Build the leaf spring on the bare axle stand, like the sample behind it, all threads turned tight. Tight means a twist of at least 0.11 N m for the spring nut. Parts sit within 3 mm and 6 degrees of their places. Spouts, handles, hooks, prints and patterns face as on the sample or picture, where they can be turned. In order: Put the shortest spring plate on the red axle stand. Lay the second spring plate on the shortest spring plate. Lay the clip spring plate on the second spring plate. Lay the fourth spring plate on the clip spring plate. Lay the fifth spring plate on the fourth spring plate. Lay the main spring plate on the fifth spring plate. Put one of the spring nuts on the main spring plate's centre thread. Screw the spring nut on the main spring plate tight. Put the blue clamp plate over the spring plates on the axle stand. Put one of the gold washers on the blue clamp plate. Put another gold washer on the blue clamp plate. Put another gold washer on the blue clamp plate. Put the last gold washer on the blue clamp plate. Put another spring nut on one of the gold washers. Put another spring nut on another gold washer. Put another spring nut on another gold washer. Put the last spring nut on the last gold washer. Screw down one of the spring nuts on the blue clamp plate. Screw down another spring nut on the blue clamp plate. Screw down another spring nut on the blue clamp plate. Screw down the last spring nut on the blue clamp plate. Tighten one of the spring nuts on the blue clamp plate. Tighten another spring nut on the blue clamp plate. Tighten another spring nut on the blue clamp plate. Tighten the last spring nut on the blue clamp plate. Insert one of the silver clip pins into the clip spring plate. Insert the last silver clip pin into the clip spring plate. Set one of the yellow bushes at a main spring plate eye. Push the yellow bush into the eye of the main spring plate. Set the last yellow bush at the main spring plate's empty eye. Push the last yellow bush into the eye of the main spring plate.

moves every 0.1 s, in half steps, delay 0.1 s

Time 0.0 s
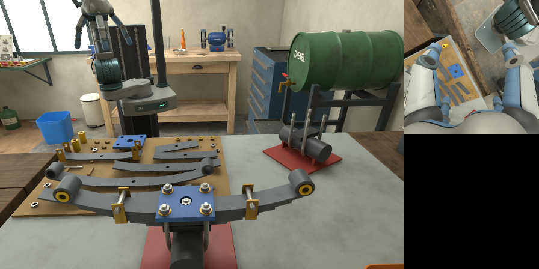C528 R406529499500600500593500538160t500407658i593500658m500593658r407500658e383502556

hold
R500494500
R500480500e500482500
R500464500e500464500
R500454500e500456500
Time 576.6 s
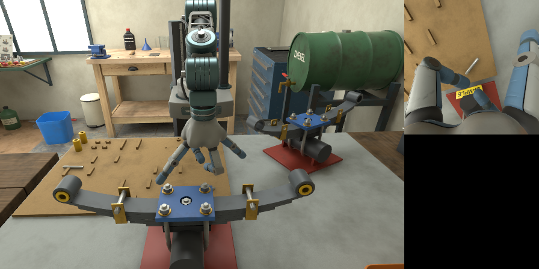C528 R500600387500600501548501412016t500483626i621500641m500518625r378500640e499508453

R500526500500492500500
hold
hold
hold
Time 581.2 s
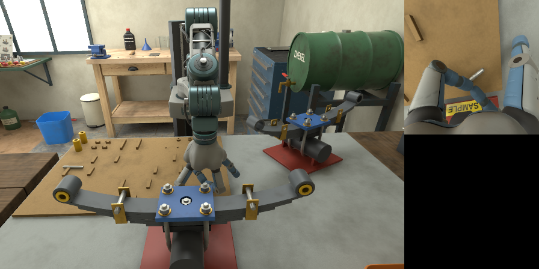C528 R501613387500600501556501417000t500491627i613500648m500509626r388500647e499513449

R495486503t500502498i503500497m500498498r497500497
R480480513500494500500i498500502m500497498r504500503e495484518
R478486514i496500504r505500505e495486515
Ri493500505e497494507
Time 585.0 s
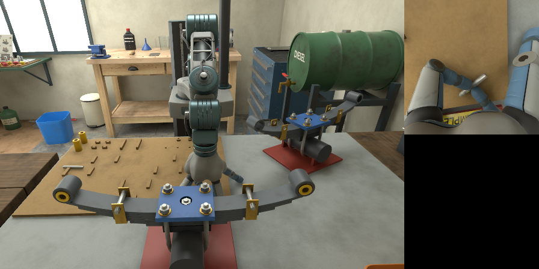C528 R501622386500600500555500416005t500488627i624500638m500512627r376500638e500517446

Rm500498498
Ri493500506m500498499r507500506
Rm500499500
R501502502i493500505
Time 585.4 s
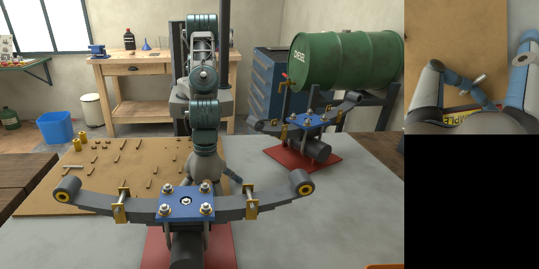C528 R501621385500600500555500417002t500489626i621500641m500510626r378500640e500517446

R501498502i493500505r507500505
R501492502t500501499i493500505r507500505
R500486500i493500505m500498499r507500505
R498482501i493500505r507500505
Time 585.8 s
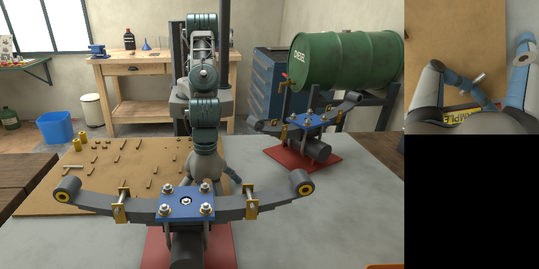C528 R501620385500600500555500417001t500490626i616500644m500510626r381500643e500516447

R499480503t500501500i493500505r507500505
R501478502i493500504m500499499r507500505
R500478500i493500504r507500504
R499482498t500501500i494500504r506500504
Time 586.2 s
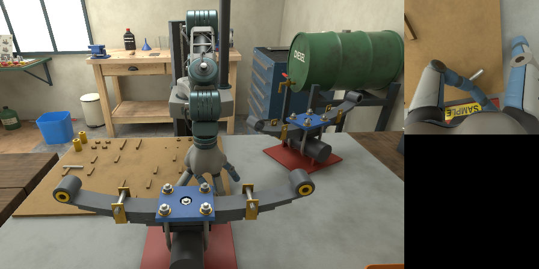C528 R501616386500600500555500416000t500490626i608500650m500509625r389500648e500514448

R499490498t500504502i517500488m500497502r486500490
hold
Rt500499501i516500488m500500501
Rt500501498i503500498m500497498r498500498
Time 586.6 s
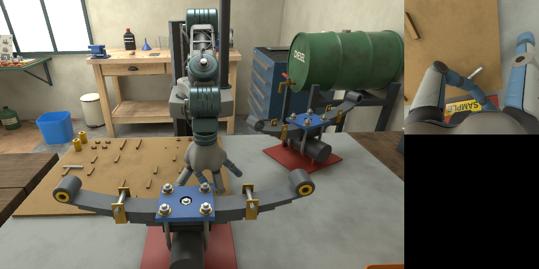C528 R501614385500600500555500416000t500493629i620500642m500508628r379500641e500513449

Rt500502498i497500502r503500502
Ri495500504r505500504
Ri496500503r507500505
Ri494500505
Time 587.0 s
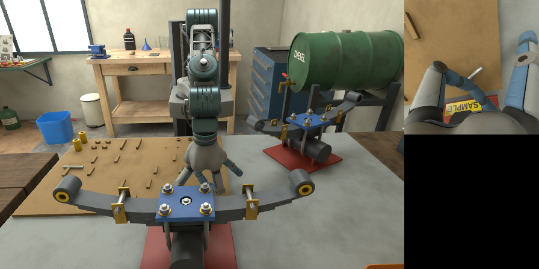C528 R501614385500600500555500416000t500492628i618500643m500507627r381500642e500513449

Ri494500505r505500504
Rt500501498m500498498r503500503
Ri499500501r503500502
Ri502500498
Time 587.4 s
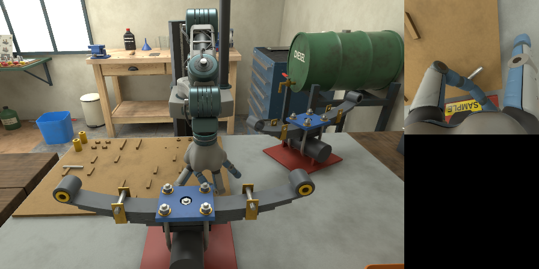C528 R501614385500600500555500416000t500492628i613500647m500508627r386500647e500513449

Rt500501499i503500498
Rm500499499
R499496503i499500501
R500478514t500500499i500500499
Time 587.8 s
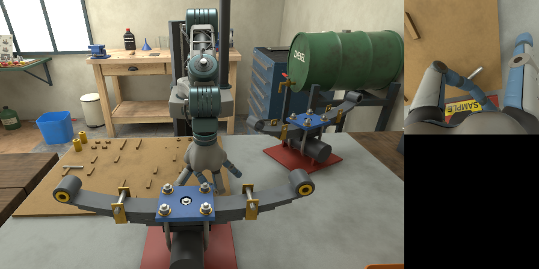C528 R501614386500600500555500416000t500492627i616500645m500508627r389500648e500513449

R500456529i501500499
R499446536
R500452533t500501499i496500502
R500472519i496500503
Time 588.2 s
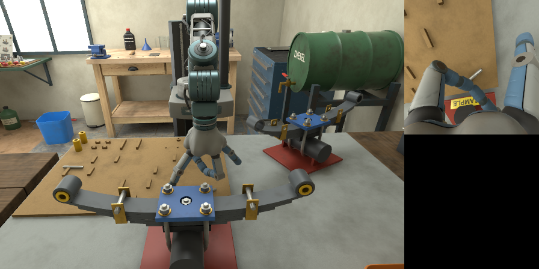C528 R501605392500600499555499416000t500491627i616500645m500508627r389500648e500507455

Ri496500503
hold
hold
Rt500501500
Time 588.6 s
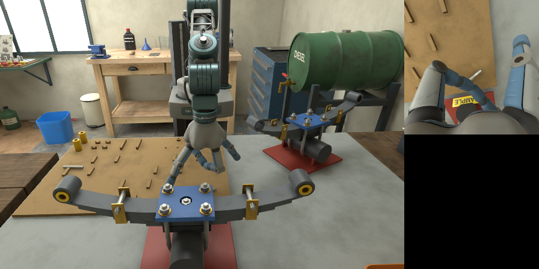C528 R501603393500600500555500416000t500492627i612500648m500508627r389500648e500505458

Rt500494510i502500499m500507511r498500499
Rt500469529i506500495m500533529r494500496
Rt500437533i510500492m500566533r492500494
Rt500429521i509500492m500570523r491500493
Rt500446504i508500493m500556506r492500493
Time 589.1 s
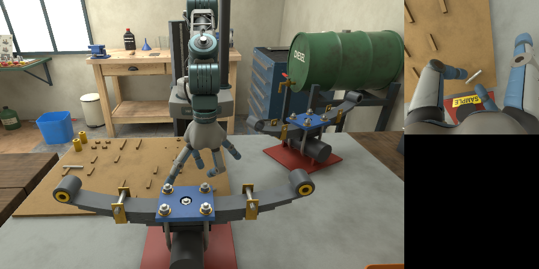C528 R501603393500600500555500416050t500464655i616500645m500533653r384500645e500505458

Rt500473496
Rt500487496m500518496
Rt500494498
Rt500503499m500498498
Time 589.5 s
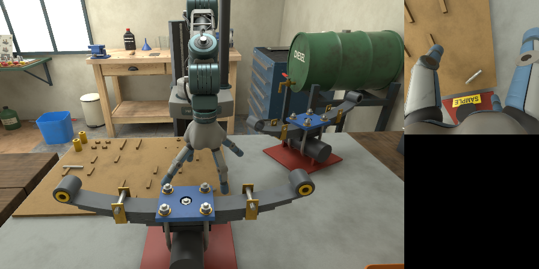C528 R501603393500600500555500416159t500410659i624500638m500588659r377500638e500505458

R500500500500502500500t500511500m500490499
R499500498500506500500
R499500498500512500500t500510499m500490499
R499500498500520500500t500510500m500489500
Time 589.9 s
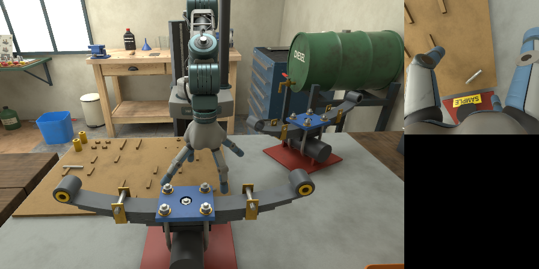C528 R501603393500600500553500415148t500417658i624500638m500584658r376500638e500505457

R500502496500526500500t500511500m500488500
R501502494500530500500t500512500m500488500
R501502494500532500500t500511500m500488500
R500502496500532500500t500511500m500488500
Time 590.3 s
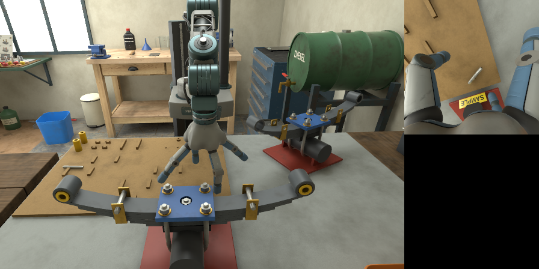C528 R501603392500600500534500406119t500431658i624500638m500570658r376500638e501506457

R500502496500532500500t500511500m500488500
R500502496500532500500t500511500m500488500
R501502494500532500500t500512500m500488500
R500502493500534500500t500504499i499500501m500493499
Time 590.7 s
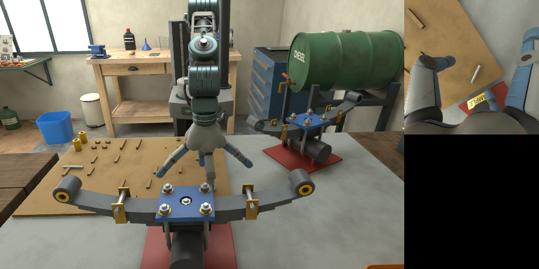C528 R501603391500600500513500401096t500443658i624500638m500558658r376500638e501506456

R498502494500534500500t500516497i496500504m500475495r502500502
R500502496500532500500t500506499i499500501m500492499r500500501
R501502494500532500500t500517496i496500504m500477494r502500502
R501502494500532500500t500495501i502500498m500509502r499500499
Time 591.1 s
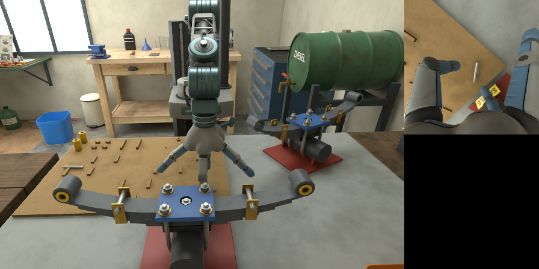C528 R501604390500600500488500401063t500457656i622500640m500539655r377500639e501508455

R500502496500532500500
R500500496500532500500
R500502496500534500500t500496501
R500502496500534500500
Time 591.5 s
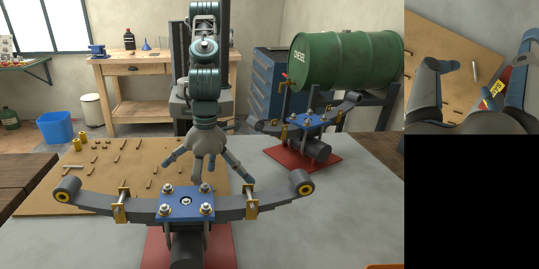C528 R501604388500600500461500408075t500452657i624500639m500547657r376500638e502509454

R500502496500532500500
R501502494500532500500
R500502493500532500500
R501502494500532500500
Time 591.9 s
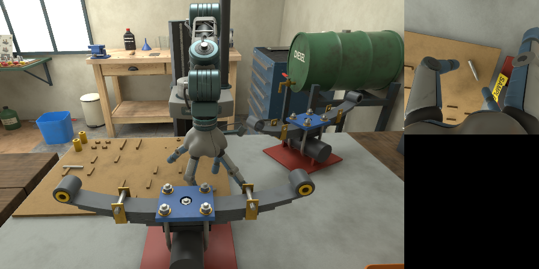C528 R501605388500600501442500419077t500452657i624500638m500548657r376500638e502510453

R500502496500532500500
R500502496498530501500
R500502496498526501500
R501500497499520498500
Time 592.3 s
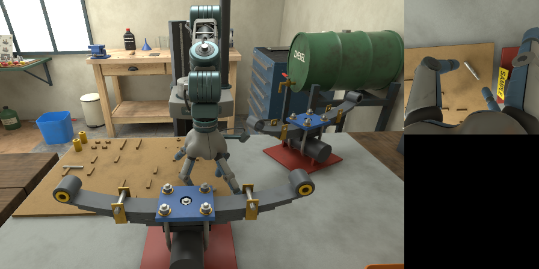C528 R501605386500600500424500435077t500452657i624500638m500548657r376500638e503511452

R501500497499514498500
R499500498500508500500
hold
hold
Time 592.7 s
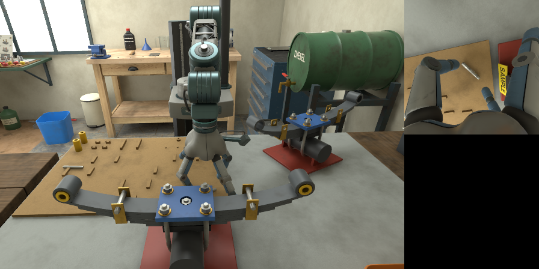C528 R501605386500600500417500444077t500452657i624500638m500548657r376500638e503512452

hold
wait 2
R500516500
R498532501
R498538501
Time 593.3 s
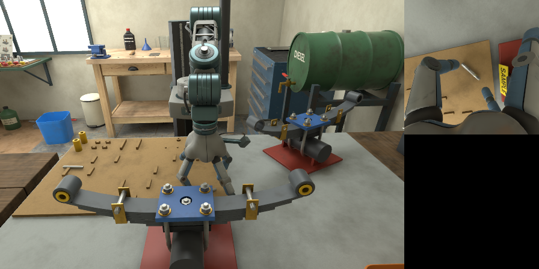C528 R501608386500600500417500444077t500452657i624500638m500548657r376500638e503512452

R500532500
R501526502
R500522500
R500512500
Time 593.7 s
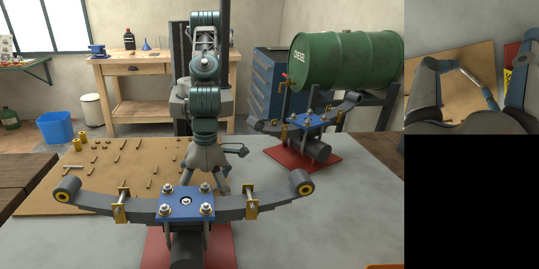C528 R501614386500600500417500444077t500452657i624500638m500548657r376500638e502515450

hold
hold
Rt500504500m500496500
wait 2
Rt500504500m500496500
Rt500505500m500496500
Rt500500501m500499500
Rt500504499i499500501m500493499r502500502
Rt500508498i496500504m500487497r504500504
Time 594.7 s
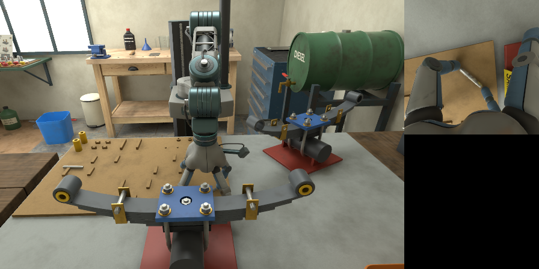C528 R501614386500600500417500444073t500454657i624500638m500546657r376500638e502515449

Rt500511497i493500506m500483496r507500506
Rt500510498i493500506m500485497r507500505
Rt500509499i493500506r507500505
Ri493500505r507500505
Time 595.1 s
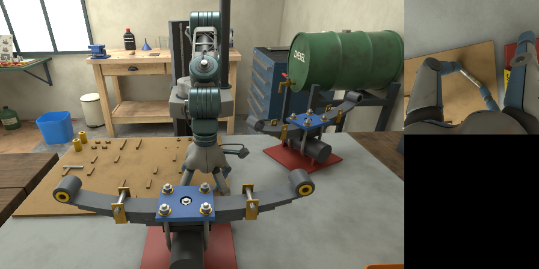C528 R501614386500600500417500444062t500458656i617500645m500540656r384500644e502515449

Rt500509498i493500505m500488497r507500505
Rt500509498i494500504m500487497r507500505
Ri493500505r507500505
R498504501i494500504r507500504
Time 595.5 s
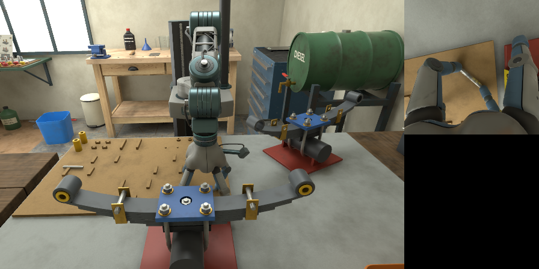C528 R501614386500600500417500444062t500459656i610500649m500540656r390500649e502515449

R498496501t500509498r507500504
R498488501i500500499r508500504
R500482500t500509498i500500499m500486496r507500504
R500476500i499500500m500487497
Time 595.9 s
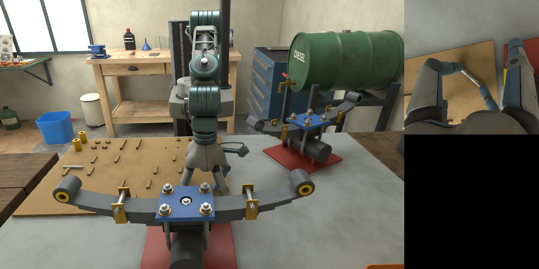C528 R501612386500600500417500444046t500466655i606500652m500531654r400500654e502514450

R500476500t500504500i495500503m500494499r501500501
R499480498t500504500i494500503m500496500r499500499
R500490500t500498503i520500486m500504504r474500482
R500498500t500499503m500504504
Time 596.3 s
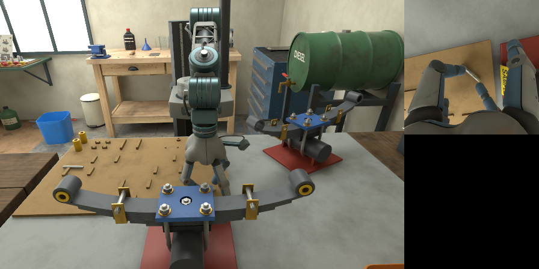C528 R501608386500600500417500444036t500470655i602500654m500525653r401500655e502513451

Rt500500502m500503503
Rt500503501m500498502
Rt500505500
Rt500505500m500496500
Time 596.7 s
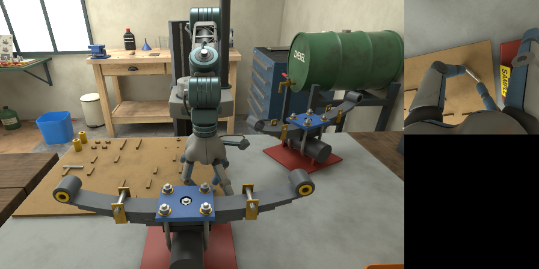C528 R501608386500600500417500444040t500470657i623500639m500528657r377500638e502513451

Rt500505500m500494500
Rt500505500m500494500
Rt500505500m500495500
Rt500505500m500495500
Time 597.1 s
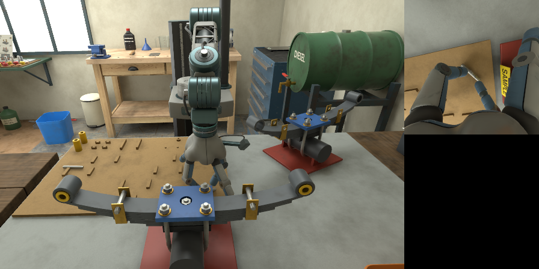C528 R501608386500600500417500444027t500476658i624500638m500522658r376500638e502513451

Rt500505500m500494500
Rt500505500
Rt500505500m500494500
Rt500505500m500494500
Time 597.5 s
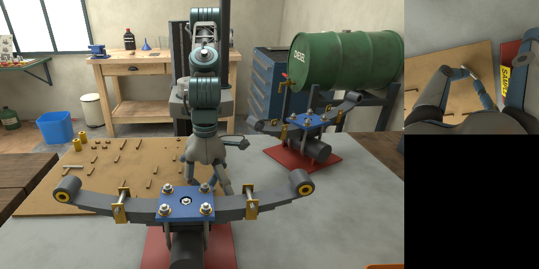C528 R501608386500600500417500444016t500482658i624500638m500517658r376500638e502513451

Rt500505500m500494500
Rt500505500m500494500
Rt500505500m500494500
R500500500500498500500t500493500m500509500
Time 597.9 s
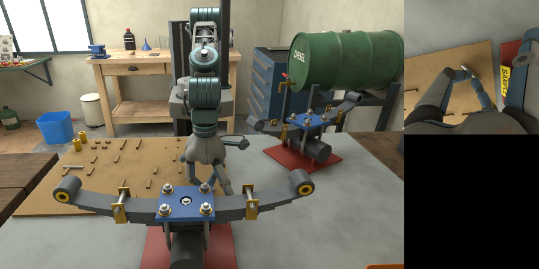C528 R501608386500600500417500444003t500488658i624500638m500510658r376500638e502513451

R500500500500492500500t500492500
R500500500500478500500
R500500500500458500500
R498500501500438500500
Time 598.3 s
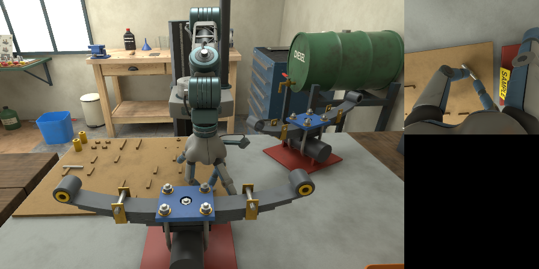C528 R501608386500600500428500431019t500481658i624500638m500519658r376500638e502512451

R498500501500424500500
R500500500500414500500
R500500500500408500500
R500500500500408500500
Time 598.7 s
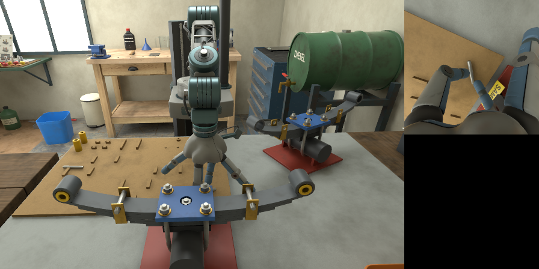C528 R501608386500600500482500402020t500481658i624500638m500520658r376500638e500511451

R498500501500410500500
R498500501500416500500
R500500500500426500500
R500500500500444500500
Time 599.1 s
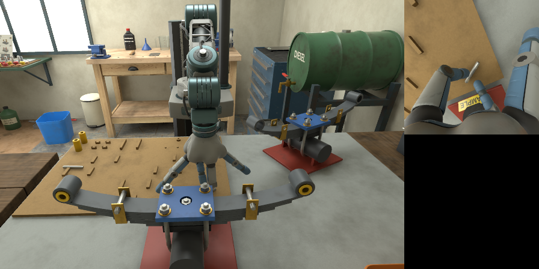C528 R501608386500600500537500407020t500481658i624500638m500520658r376500638e499511451

R500502500500466500500
R501500502500482500500
R501500502
hold
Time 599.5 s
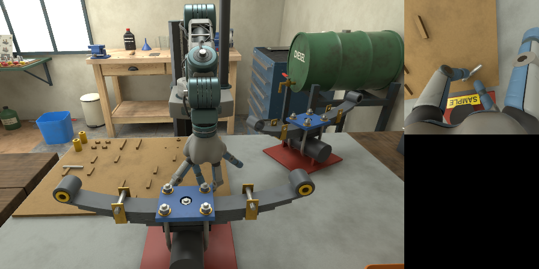C528 R501609386500600500558500418020t500481658i624500638m500520658r376500638e498510451

hold
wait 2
R499512498
R499524498
R499526498
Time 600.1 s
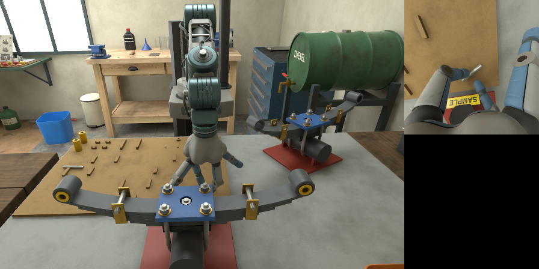C528 R501609386500600500558500418020t500481658i624500638m500520658r376500638e498511450

R500520500
hold
R500504500
hold
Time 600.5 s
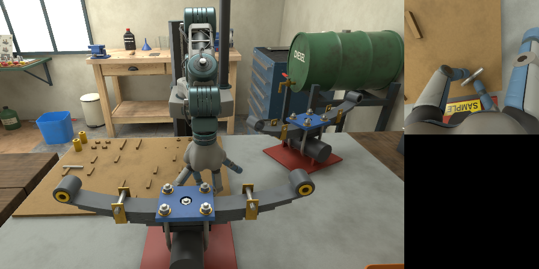C528 R501614386500600500558500418020t500481658i624500638m500520658r376500638e498512449

hold
Rt500505500m500494500
hold
Rt500506500
Rt500506500m500494500
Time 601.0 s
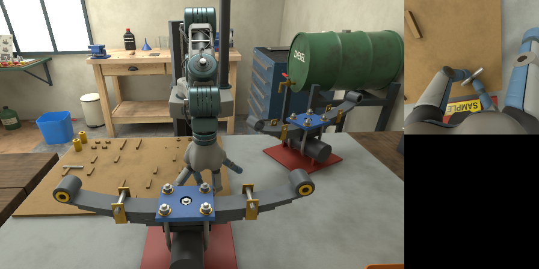C528 R501614386500600500558500418011t500485658i624500638m500515658r376500638e498513449

Rt500506500m500494500
Rt500506500m500494500
Rt500502499m500497498
Rt500504497i498500502m500493495r504500504
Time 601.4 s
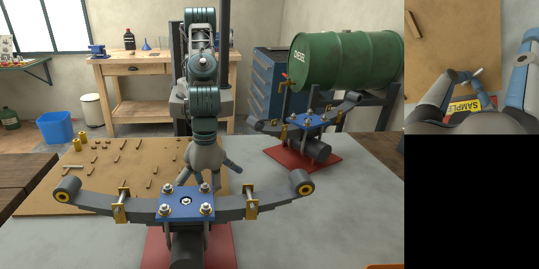C528 R501614386500600500558500418003t500490659i624500638m500512659r376500638e498512449

Ri495500504m500492495r506500505
Rt500506497i493500506m500491496r507500506
Ri494500505r507500505
Ri493500505r507500505
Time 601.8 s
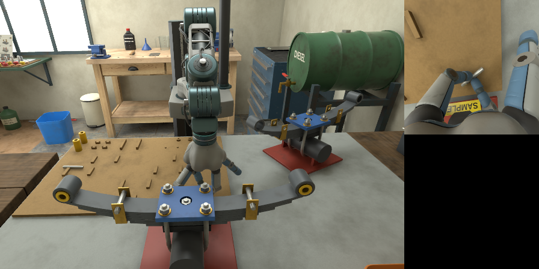C528 R501614386500600500558500418002t500490657i619500643m500511658r382500643e498513449

Ri493500505r507500505
R502500499500504500500
R505500497500514500500i493500504r505500504
R510502494500524500500r505500503
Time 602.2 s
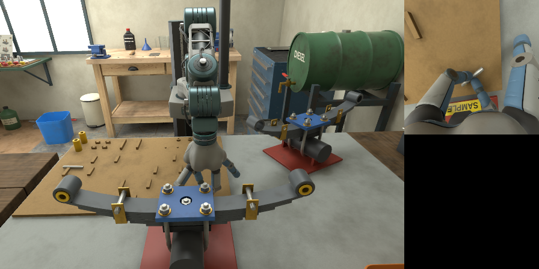C528 R501614386500600500555500417002t500490658i612500648m500511658r389500648e498513449

R512502490500530500500
R514502489500534500500
R514502489500536500500
R515502490500538500500
